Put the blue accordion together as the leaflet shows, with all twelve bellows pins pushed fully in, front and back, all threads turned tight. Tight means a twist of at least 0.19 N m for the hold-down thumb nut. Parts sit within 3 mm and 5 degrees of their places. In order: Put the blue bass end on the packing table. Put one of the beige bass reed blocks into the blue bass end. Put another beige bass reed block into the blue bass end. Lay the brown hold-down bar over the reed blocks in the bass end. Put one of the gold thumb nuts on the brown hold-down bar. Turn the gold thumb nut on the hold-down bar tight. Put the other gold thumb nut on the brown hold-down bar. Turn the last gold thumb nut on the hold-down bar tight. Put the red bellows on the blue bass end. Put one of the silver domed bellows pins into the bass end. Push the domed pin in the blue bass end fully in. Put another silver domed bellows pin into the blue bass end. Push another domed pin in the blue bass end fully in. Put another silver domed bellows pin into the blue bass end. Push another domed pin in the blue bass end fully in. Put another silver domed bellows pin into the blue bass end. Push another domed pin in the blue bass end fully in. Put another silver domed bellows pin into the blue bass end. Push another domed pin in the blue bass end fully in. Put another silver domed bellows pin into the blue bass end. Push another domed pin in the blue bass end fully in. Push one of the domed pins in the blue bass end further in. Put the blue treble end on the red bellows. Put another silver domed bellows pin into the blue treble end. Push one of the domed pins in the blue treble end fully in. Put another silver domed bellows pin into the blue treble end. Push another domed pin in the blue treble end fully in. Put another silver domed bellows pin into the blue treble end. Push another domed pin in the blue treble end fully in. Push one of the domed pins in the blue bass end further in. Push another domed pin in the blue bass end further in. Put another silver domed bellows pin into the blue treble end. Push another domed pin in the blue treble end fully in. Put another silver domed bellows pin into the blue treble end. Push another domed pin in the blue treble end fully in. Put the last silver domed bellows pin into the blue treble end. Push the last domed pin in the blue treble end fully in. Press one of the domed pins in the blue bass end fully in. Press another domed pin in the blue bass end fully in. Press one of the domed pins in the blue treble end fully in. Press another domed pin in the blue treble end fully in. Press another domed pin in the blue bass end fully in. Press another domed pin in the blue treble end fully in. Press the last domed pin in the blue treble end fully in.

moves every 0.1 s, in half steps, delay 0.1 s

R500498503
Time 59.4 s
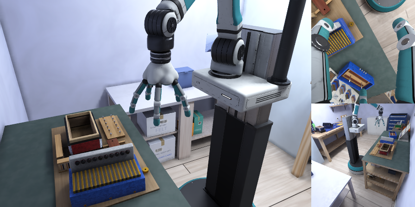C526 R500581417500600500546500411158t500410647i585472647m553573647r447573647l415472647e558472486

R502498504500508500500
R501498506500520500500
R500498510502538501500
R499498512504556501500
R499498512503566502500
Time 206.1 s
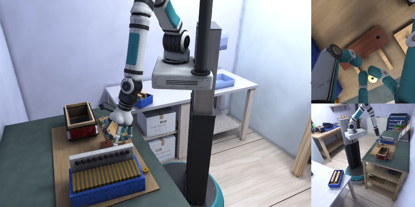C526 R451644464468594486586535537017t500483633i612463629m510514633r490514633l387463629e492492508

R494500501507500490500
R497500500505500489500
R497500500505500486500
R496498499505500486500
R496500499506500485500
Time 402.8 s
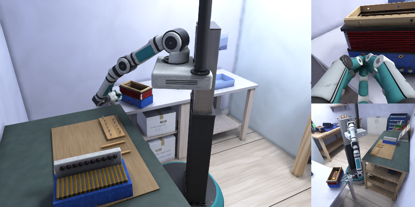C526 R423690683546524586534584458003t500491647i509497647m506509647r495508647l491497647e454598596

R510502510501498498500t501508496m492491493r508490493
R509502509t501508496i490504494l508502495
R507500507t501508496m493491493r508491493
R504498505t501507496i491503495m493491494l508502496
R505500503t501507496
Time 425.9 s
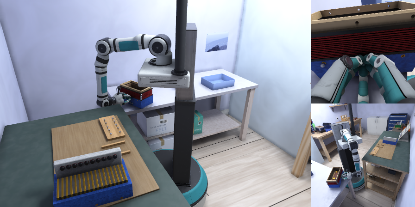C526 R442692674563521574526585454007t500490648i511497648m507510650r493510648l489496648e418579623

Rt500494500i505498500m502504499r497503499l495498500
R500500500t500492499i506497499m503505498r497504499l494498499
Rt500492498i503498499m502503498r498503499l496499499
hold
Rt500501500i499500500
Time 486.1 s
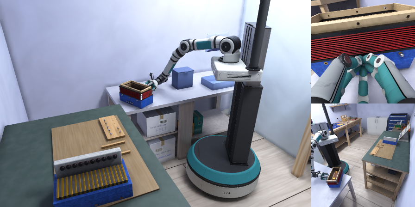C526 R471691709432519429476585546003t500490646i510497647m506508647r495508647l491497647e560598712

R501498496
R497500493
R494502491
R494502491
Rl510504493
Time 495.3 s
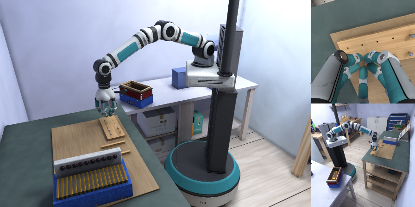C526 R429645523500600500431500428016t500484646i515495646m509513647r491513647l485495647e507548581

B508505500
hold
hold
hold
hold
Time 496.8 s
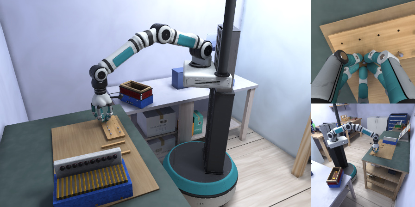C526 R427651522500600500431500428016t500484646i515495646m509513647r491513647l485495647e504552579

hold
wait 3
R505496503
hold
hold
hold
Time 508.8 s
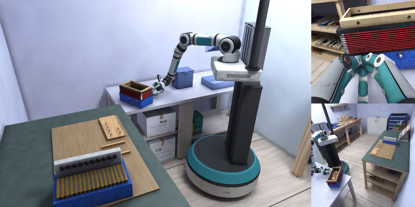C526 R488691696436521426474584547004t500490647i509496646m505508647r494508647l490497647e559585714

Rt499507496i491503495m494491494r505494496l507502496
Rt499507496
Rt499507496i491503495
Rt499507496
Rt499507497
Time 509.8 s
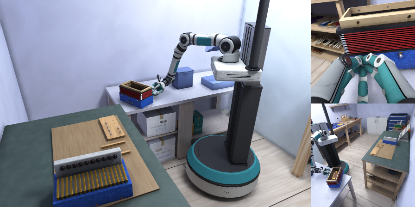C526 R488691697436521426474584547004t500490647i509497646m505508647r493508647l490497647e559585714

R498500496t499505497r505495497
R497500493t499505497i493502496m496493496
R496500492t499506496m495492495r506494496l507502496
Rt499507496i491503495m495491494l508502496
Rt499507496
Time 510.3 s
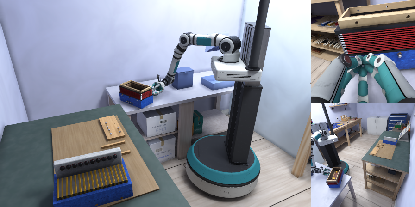C526 R487691697436521426474584547003t500490646i509497646m505508647r494508647l490498647e559586713

Rt499507497i491503495m494491494l507502497
Rt499507496
Rt499507497l507502496
R501498496
R503496500
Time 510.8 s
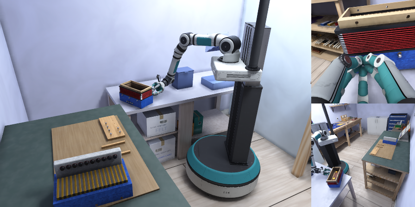C526 R487691697436521426474584547003t500490647i509497646m505508646r494508648l490498648e559586713

R506496499
R506498495t499506496i492502495m495491495r505495496
Rt499505497i494502497m496493496r505496497l506501497
R501498496t499505497
R497498493r505495497
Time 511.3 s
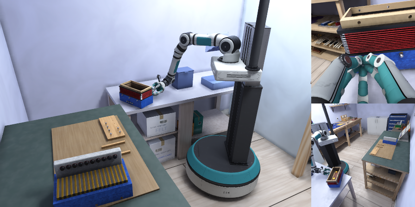C526 R488691696436521426474584547004t500490647i509497646m505509647r494508648l490497648e559585713

R497500493t499505497
hold
R501498498
hold
hold
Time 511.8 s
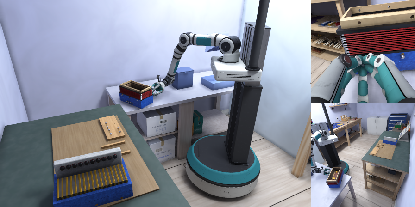C526 R487691695436521426474584547004t500490647i510497647m505509647r494508648l490497648e559585713

R498498496
R496500492
R494502491
R496502492
R497502493
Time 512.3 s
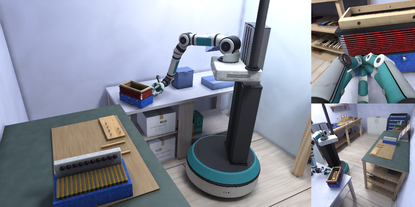C526 R486692694436521426474584547004t500490647i509497647m505508647r494508648l490497648e558586712

R501500496
Rt499505497i492502495m495492495r505495495l507502496
Rt499505498i493502496m496493496r505495496l506502497
Rt499505498m496492495
Rt499503499i495501498m497495497r503497498l504501498
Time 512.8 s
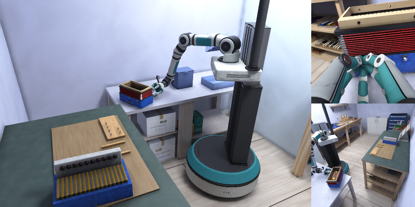C526 R486692694436521426474584547004t500490647i509497646m505509647r494508648l490498648e558586712

Rt500501499i499500499m499499499r501499499l501500499
R500502497t500499500i501500500m500501500r499500500l500499500
Rl499499500
R502502497t500499500i500499500m501500500r499500500
R502502497t500498500i501499500m501500500r500501500l499500500
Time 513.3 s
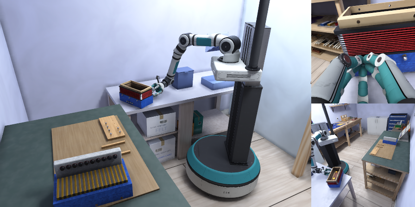C526 R486692694436521426474584547007t500489647i511497647m506510648r492509648l489497648e558587712

R501502498t500495499i503498499m502503499r498503499l496499499
R501502498t500494500i505498500m503503499r497505499l495498499
Ri505498500r498503499l496499499
Rt500496501i503499501l498499500
hold
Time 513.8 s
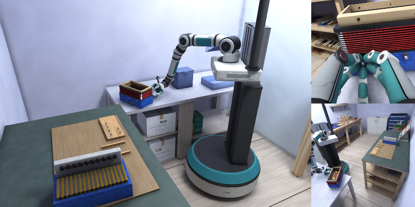C526 R486693694436521426474584547016t500484646i516495647m510513647r490513647l484495647e558587712

Rt500497501
Rr501500500
Ri500501500
R507498505
R515498513t500498502
R518496516t500501501
R519494508t500502500
R517494497
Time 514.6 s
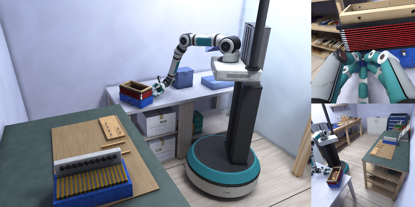C526 R489693696436521426474584547017t500482648i516495647m510513647r491513647l484495647e560586714

R517494490
R510494485
R500496486
R495496487
R495494489
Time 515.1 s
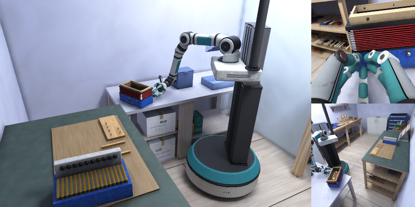C526 R491692693436521426474584547016t500483647i516495647m510513647r491513647l484495647e559584713

R494492491
R493494490
hold
R497498493
hold
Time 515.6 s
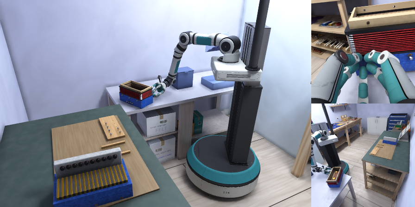C526 R490691692435521427474584547016t500483647i516495647m508513646r491513647l484495647e558583713

hold
R508498503m503500502
R515498510
R516502509
R510506500m499500500
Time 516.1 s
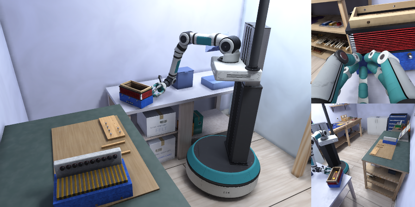C526 R491691693436521426474584547017t500483647i516495647m511513647r491513647l484495647e559584714

R503504492
R499500492
R495496497
R494492498
R494492501
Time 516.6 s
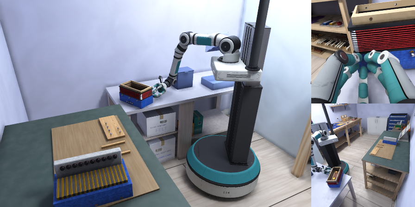C526 R491692692436521426474584547016t500483647i516495647m510513647r491513647l484495647e559584713

R496492499
R495496494
R494498491
R497500490
hold
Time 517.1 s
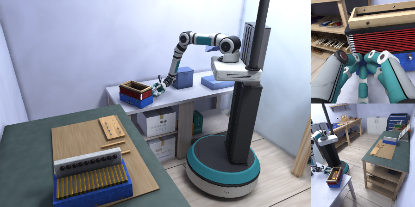C526 R490691692435521427474584547016t500483647i516495647m509513646r491513647l484495647e558583713

R499498492500498500500
Rm501501501
Rm502501501
R500500493
R502500497m503502502
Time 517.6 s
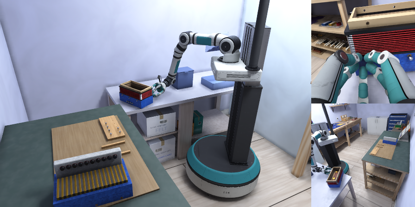C526 R489691692436521426474584547015t500483647i516495647m508512645r491513647l484495647e558583712

R504500501
R507502505m503503503
R510506507m503503502
R511510508m500501500
R508510506m499499499
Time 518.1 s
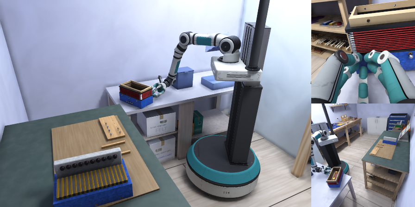C526 R491692693436521426474584547017t500483647i516495647m511514648r491513647l484495647e559585714

R505506503
hold
hold
hold
R502498501
R497498508
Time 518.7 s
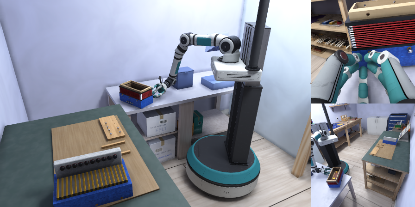C526 R492694694436521426474584547016t500483647i516495647m510513647r491513647l484495647e560586714

R470494535499508502500
R439490562498514503500
R418490577498516503500
R413490573496516502500
R432490550497514500500
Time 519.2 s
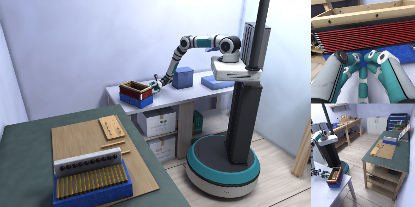C526 R476692710429518432477585547016t500483647i516495647m510513647r491513647l484495647e560595714

R457494526
R477496505
R486498492
R492498487502502501500
R495498489
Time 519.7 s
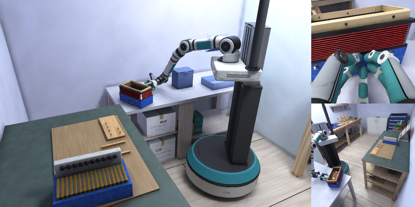C526 R468691712427518435478585547016t500483647i516495647m510513647r491513647l484495647e560598712

hold
hold
hold
hold
R500498497
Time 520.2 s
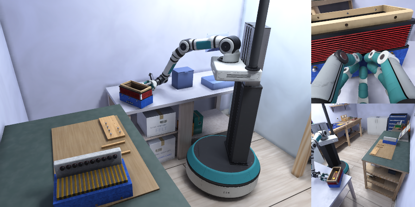C526 R468691711426518435478585548016t500483647i516495647m510513647r491513647l485495647e559598712

hold
hold
hold
R507498505
R508498516
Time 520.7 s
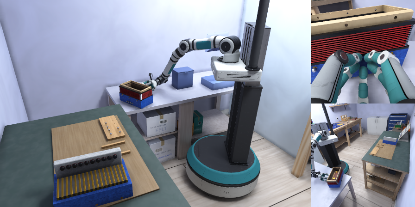C526 R468691712426518435478585548016t500483647i516495647m510513647r491513647l485495647e559598712

R489496536500504500500
R461496551503508500500
R447498553504508498500
R446498548504508498500
R453498535503506500500
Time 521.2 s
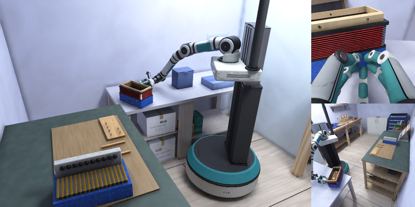C526 R459691724423520439482584551016t500483647i516495647m510513647r491513647l485495647e562609711

R463496521
R478498504500504500500
R486498492
R490496490
R494498491
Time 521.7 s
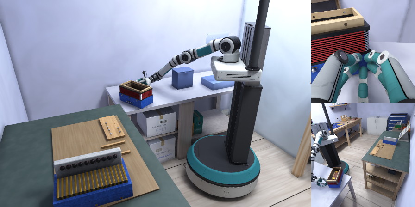C526 R452691726422521441483584551016t500483647i516495647m510513647r491513647l485495647e563618708

R497498493
hold
hold
hold
hold
R511494505
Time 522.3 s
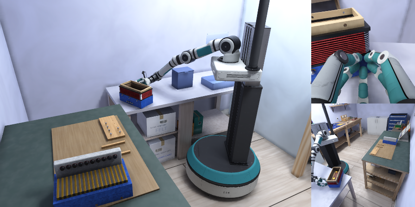C526 R452691725422521441483584551016t500483647i516495647m510513647r491513647l486495646e563618707

R522492513l498500501
R534488524l499500500
R542484530
R537470527
R527458517
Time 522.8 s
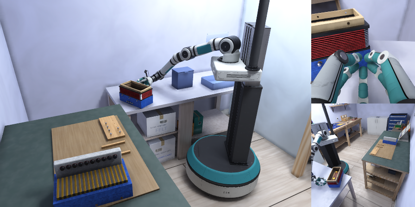C526 R459689731422520441483584551016t500483647i516495647m510513647r491513647l484495647e564608714

R514458508
R506466502
R501480498
hold
hold
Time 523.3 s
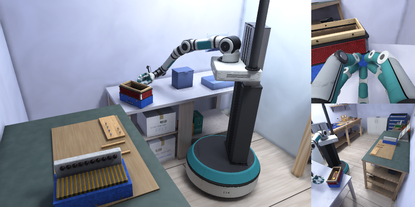C526 R462681732422521441483584551016t500483647i516495647m510513647r491513647l484495647e563599716

hold
Rt500497501i505498502m502503501r498503501l495498502
Rt500479506i525491506m512517506r487517506l476492507
Rt500456507i556481505m527537507r473536507l444482505
Rt500440501i585472486m537551500r463551500l415472486
Rt500450495i572477479m530541496l427476478
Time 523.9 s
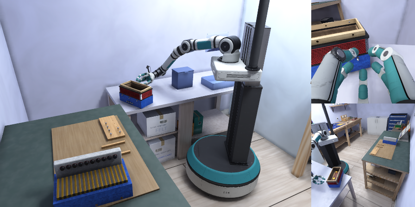C526 R462681732422521441483584551053t500464653i537488653m520527653r480527653l463488653e563599716

Rt500467492m521529492r479529492
Ri518494487
Ri509497492l492497493
hold
Rl493498494
